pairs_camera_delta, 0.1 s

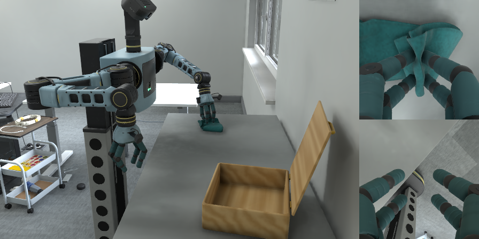R -160 140 1128, 1 95 32, -83 19 -53, 33, tips 19 -25 131, 19 25 131, -19 24 131, -19 -24 131. L 150 4 1814, 15 98 -9, 29 -14 -95, 1, tips 18 7 132, 19 -11 131, -19 -9 132, -19 10 133. Base. Camera 639, -1 -95 -32

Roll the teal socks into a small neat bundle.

R: position x=+0 y=+0 z=+0 rotation rx=+0.1 ry=+0.0 rz=+0.0 grip=+1 thumb thumb_x=+0 thumb_y=-1 thumb_z=+0 index index_x=+0 index_y=+0 index_z=+0 middle middle_x=+0 middle_y=+1 middle_z=+0 ring ring_x=+0 ring_y=+0 ring_z=+0 | L: position x=+0 y=+0 z=+0 rotation rx=-0.1 ry=-0.1 rz=+0.0 grip=-1 thumb thumb_x=+1 thumb_y=-31 thumb_z=-21 index index_x=+0 index_y=+42 index_z=-32 middle middle_x=+0 middle_y=+40 middle_z=-32 ring ring_x=+0 ring_y=-42 ring_z=-34 | base forward=+0 left=+0 turn_left=+0.0
